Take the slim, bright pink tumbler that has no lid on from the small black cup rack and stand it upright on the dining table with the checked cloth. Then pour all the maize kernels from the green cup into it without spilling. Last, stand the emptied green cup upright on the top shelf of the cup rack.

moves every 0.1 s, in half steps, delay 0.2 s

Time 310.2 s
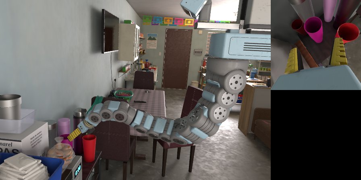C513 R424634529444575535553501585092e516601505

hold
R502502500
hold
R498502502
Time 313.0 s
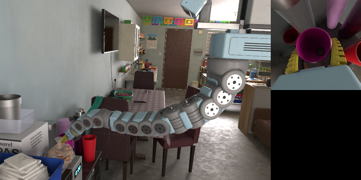C513 R402649542443573538556500583076e491597496

R528402489e536470510
R533406487500498500500e535476522
R535408485500496500500e533474529
R537404486498496500500
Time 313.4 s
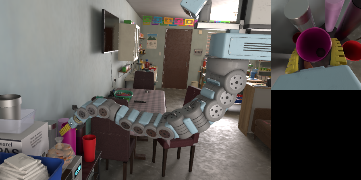C513 R408630540442573538555500584076e498593497

R539406486498496498500
R539406486498496498500
R537404488498496498500
R539404488
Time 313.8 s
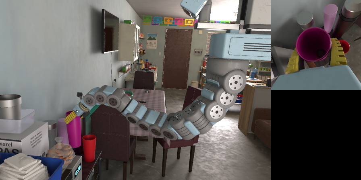C513 R417610536441572536552499585076e506588504

R537402488498498500500
R537404488498496500500
R532422489
R524440491498498498500
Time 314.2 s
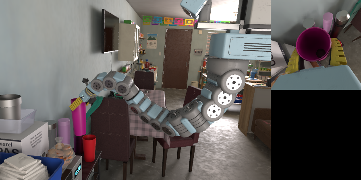C513 R426589533440572535550500586075e510577510

R512464497e504468506
hold
hold
hold
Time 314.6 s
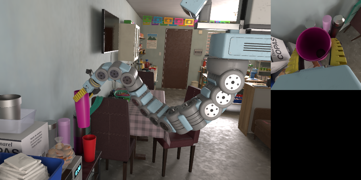C513 R430579531440573534549500587075e512569514

hold
B500499500
B500496500
R500498500 B500492500
B500487500
B500484500
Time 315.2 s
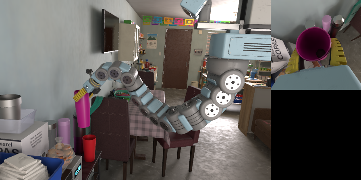C513 R430579532441573534549500587075e512568514

B500480500
B500477500
B500473500
B500470500
